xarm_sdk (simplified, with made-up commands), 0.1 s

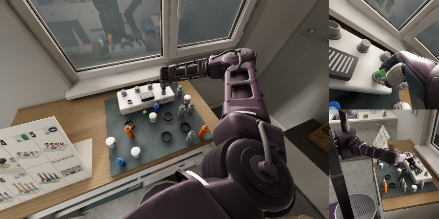R 557 -370 101, 1 1 -100, 80 -60 0, 15, tips 12 23 105, 20 51 106, 5 51 105, -9 35 47, -18 35 43. Base. Head -37 51. Camera 132 -57 589, 49 -37 -79, -60 -80 0
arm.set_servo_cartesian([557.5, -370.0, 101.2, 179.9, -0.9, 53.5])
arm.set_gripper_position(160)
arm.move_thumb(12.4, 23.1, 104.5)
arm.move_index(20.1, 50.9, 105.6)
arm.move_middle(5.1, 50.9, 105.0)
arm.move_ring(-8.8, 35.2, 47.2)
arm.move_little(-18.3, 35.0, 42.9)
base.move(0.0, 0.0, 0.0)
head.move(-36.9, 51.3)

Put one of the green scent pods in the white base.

arm.set_servo_cartesian([557.6, -370.0, 99.4, 179.9, -0.9, 53.5])
arm.set_gripper_position(10)
arm.move_thumb(12.9, 25.6, 104.0)
arm.move_index(19.6, 48.4, 105.1)
arm.move_middle(5.1, 49.4, 104.5)
arm.move_ring(-8.9, 35.3, 46.9)
arm.move_little(-18.0, 35.1, 43.0)
base.move(0.1, 0.0, 0.0)
